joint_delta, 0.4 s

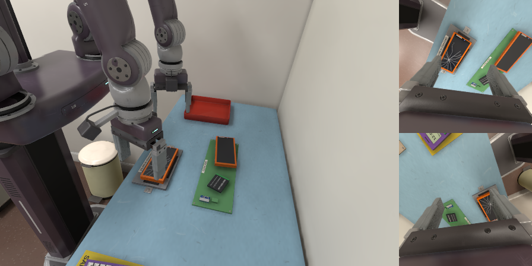R joints -3 13 28 122 2 17 -66, 339 -174 205, 0 1 -100, -92 39 0, 94. L joints -20 18 21 121 -3 19 -50, 344 87 207, 1 1 -100, 96 29 1, 94. Torso joints 801. Base. Camera 494 -506 540, -7 82 -57, 99 13 7

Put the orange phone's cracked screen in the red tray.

R557496499502480505277500 L362525509479524484410500 B500500500
